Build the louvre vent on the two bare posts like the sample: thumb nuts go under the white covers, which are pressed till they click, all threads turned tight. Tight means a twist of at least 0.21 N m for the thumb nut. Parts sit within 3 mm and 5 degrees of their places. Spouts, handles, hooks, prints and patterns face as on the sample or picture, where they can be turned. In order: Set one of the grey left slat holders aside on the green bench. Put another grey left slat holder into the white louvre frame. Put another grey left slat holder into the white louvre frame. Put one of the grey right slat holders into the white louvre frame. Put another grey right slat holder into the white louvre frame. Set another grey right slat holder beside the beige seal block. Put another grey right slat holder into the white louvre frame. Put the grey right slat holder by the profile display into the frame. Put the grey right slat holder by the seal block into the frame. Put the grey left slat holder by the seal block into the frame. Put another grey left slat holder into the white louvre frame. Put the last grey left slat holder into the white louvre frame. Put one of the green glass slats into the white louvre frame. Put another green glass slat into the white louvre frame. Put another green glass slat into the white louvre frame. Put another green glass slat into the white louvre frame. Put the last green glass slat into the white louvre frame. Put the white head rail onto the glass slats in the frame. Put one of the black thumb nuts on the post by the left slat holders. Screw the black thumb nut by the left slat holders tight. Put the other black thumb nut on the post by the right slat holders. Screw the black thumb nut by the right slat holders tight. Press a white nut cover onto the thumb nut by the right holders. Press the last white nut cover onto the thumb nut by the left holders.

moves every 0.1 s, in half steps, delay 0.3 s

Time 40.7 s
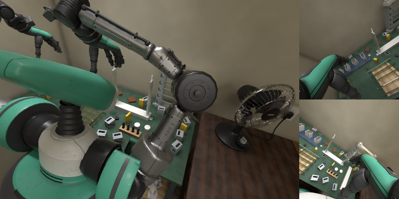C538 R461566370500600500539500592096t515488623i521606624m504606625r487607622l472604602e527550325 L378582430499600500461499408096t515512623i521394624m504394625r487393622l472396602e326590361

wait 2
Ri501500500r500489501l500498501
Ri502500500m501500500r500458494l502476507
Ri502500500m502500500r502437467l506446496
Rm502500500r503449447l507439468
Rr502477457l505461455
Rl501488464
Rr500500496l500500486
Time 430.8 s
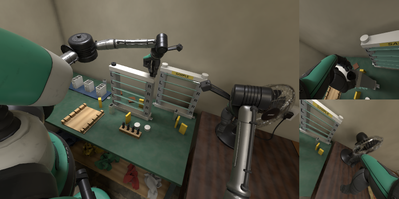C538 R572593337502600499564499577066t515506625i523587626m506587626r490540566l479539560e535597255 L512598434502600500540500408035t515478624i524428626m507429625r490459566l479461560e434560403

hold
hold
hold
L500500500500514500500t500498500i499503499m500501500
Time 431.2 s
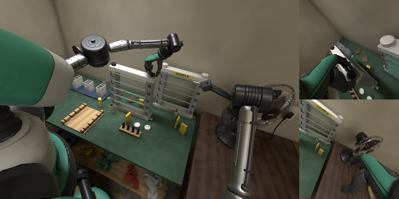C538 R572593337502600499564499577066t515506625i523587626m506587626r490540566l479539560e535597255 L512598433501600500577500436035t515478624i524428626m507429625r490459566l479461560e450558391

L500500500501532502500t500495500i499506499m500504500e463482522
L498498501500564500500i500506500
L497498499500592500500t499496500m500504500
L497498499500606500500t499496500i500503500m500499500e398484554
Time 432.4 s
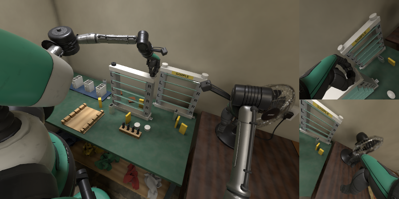C538 R572593337502600499564499577066t515506625i523587626m506587626r490540566l479539560e535597255 L511599433499600500438500421019t517470624i524436625m506434624r490459562l479461556e413557409

L501496504499604498500t499483495i499508498m500508497r500499497l500500498e524518502
L503496503499604498500t499486495i499506498m499507497l500499498
L503496503499606498500t498488496m499506498r500499498l500499498
L503496501499598498500t498488497i499505499m500505499r500499498
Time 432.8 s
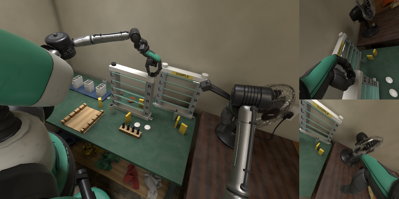C538 R572593337502600499564499577066t515506625i523587626m506587626r490540566l479539560e535597255 L511599433499600501401499487020t517471624i524436625m507435625r490459559l479460554e406564411

L504496501499584498500t497486496i499506498m500506498l500499499
L504496499500554500500t497483495i499508498m500507497r499499499
L504498499498522501500t497484495i499508498
Li499507498
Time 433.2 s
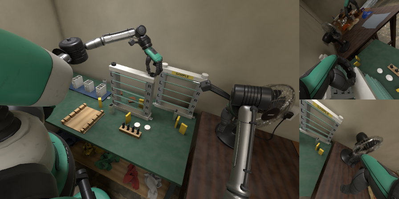C538 R572593337502600499564499577066t515506625i523587626m506587626r490540566l479539560e535597255 L511599433500600501417500556021t517471624i524436625m506435625r490458557l478459552e420567410

Lt496485496i499506498m500506498
L500500500500500500500t496486496
hold
hold
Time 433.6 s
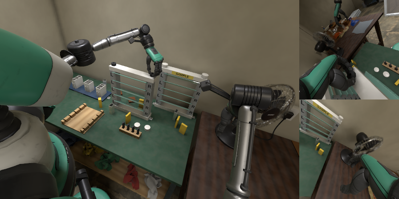C538 R572593337502600499564499577066t515506625i523587626m506587626r490540566l479539560e535597255 L511599433500600501428500569021t517471624i524436625m506435625r490458556l478458551e429567407

hold
L503500501498496501500t497487496i499505498
L504498501498484501500t499494498i499503499m500503499
L504496501498468501500t500501500i500500501m499500500
L504496501498436501500i500499500m500499500
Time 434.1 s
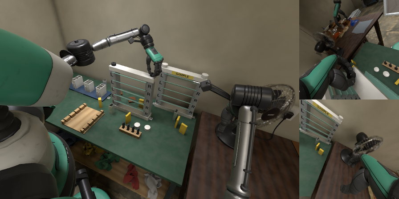C538 R572593337502600499564499577066t515506625i523587626m506587626r490540566l479539560e535597255 L511599433501600501428500570021t516471624i524436625m507435625r490458556l478458551e429567407

L503498501496406501500t500501500i500498500m500498500
L499500498498396501500t500501500i500498500m500497500e412486515
L500500494497396499500t500502500i500497500m500496500
L502500493497396499500t500504500i500496500m500496500r500502503l500500502
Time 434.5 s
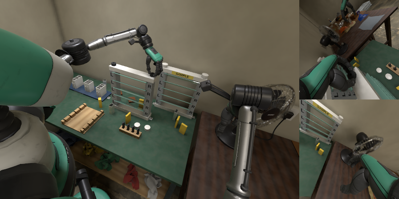C538 R572593337502600499564499577066t515506625i523587626m506587626r490540566l479539560e535597255 L511599433500600501413499549024t516474624i524435626m506434625r490458556l478458551e420567410

L502502495498396501500r500502506l500501503e487470494
L502502499500396500500i499498500r501502506l501503504
L502500499500392500500t499500500r500500503l501502505
L500500500498390501500r500500502l500500503e560468483
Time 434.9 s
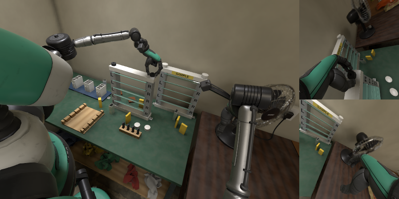C538 R572593337502600499564499577066t515506625i523587626m506587626r490540566l479539560e535597255 L511598433500600500403500475031t516476624i524431625m507430625r490458557l478458552e406564412

L500500500499390503500r500500502l500500503
L500500500499390503500r500500502
L501500497499390503500r500500502e603482461
L501500497499390503500r500500502l501500501
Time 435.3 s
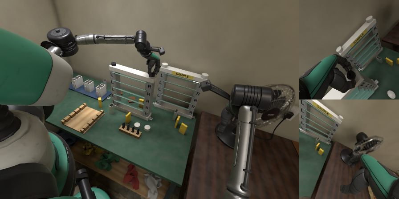C538 R572593337502600499564499577066t515506625i523587626m506587626r490540566l479539560e535597255 L511599433501600500449500414034t515478624i524429625m507428625r490460562l478461557e412557409

L499498498499390503500i500499500
L499500496499400503500
L501502496499416503500e591520440
L501502496499448503500
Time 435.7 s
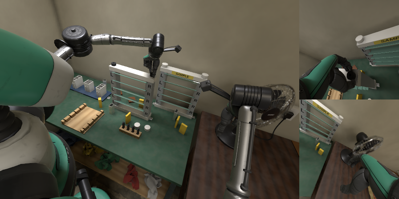C538 R572593337502600499564499577066t515506625i523587626m506587626r490540566l479539560e535597255 L512598434502600500526500404034t515478624i523429625m507428625r490460565l478461559e432554402

L499498496498480501500
hold
L498500501500500500500
L500500500
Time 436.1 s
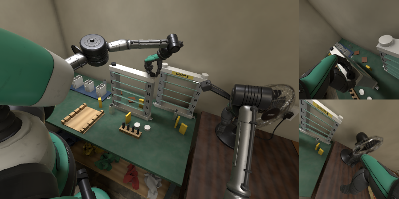C538 R572593337502600499564499577066t515506625i523587626m506587626r490540566l479539560e535597255 L512598433500600501576500435034t515478624i524428625m507428625r490460566l479461559e450558391

Lt500498500i500502500m500502500
L501500497500512500500t500495500i500505500m500505500
L499500498500526500500t500495500
L496498501500556500500t500495500i500505500m500505500e440474539
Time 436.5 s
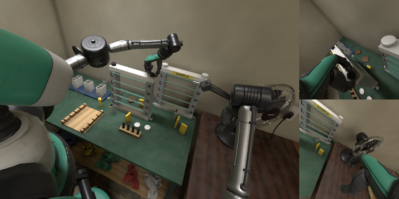C538 R572593337502600499564499577066t515506625i523587626m506587626r490540566l479539560e535597255 L511598433500600500577500436034t515478624i524428625m507428625r490460566l479461559e450558390

L498498501500588500500t500498499i500501499m500501499
L497500499500604500500t501487496i499506498m499506497r500500498l500500499
L497500499500608500500t502475491i499510497m499510496r500500497l500500497
L500498500500608500500t503465485i498516495m499516494e400504540
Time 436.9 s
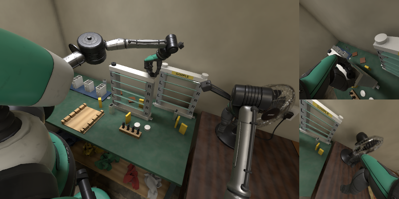C538 R572593337502600499564499577066t515506625i523587626m506587626r490540566l479539560e535597255 L512599433500600500562500421025t515473625i524433625m507433626r490460566l479461559e444555395

L500498500499608498500t503465484i498517494m500515493r500500497l501500497
L500498500499608498500i498518494m500516493r500500497
L500498500501608497500t502467486i498517495m500515494l501499498e427530522
L500496500501608497500t502470488i497515495m500514494r500500497l500499498
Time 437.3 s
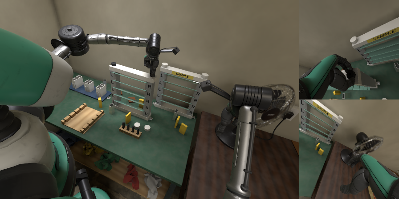C538 R572593337502600499564499577066t515506625i523587626m506587626r490540566l479539560e535597255 L511599433499600500488500401021t516471624i524435625m505435624r490460563l479461557e422554406

L500496500499606498500t501474490i497513496m500512495l500500498
L503496501499604498500t500479493i498510497m500510496r500499497l500500498
L503496501502602499500t500482494i499509497m500508497l500499498e518520502
L503496501502604499500t500484495i499508498m501507498
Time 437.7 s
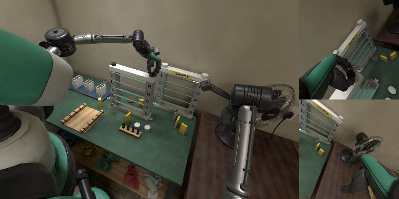C538 R572593337502600499564499577066t515506625i523587626m506587626r490540566l479539560e535597255 L511599433499600501420500439020t516470624i524435625m506435625r490460560l479460554e407560411

L503496501500606500500t499485496i499507498m501506498r500499499l500499499
L502496499499600498500l500499499
L502496499499588498500r499499499
L501496497500562500500m500505498r499499499
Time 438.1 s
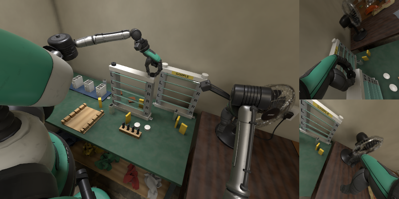C538 R572593337502600499564499577066t515506625i523587626m506587626r490540566l479539560e535597255 L511599433499600501401499511021t516471624i524435625m506435625r490459557l479459552e410565411

L503496497500528500500
hold
L501496497
L500500500500500500500
